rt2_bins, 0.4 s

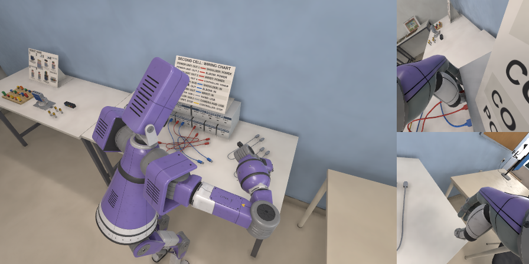R 466 -307 193, 8 6 -100, 78 -62 3, 25, tips 15 26 125, 24 67 125, 7 67 125, -10 40 66. L 508 564 125, 9 6 -99, 41 -91 -2, 6, tips 11 -34 124, 25 -53 124, 5 -57 124, -10 -43 56. Base. Camera -190 -594 1113, 48 54 -69, 72 -69 -3

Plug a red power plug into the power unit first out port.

0 128 128 128 128 128 128 187 128 128 128 128 128 128 128 128 128 128 128 128 131 120 130 128 128 128 255 128 128 128 128 128 128 128 128 128 128 128 128 128 128 128
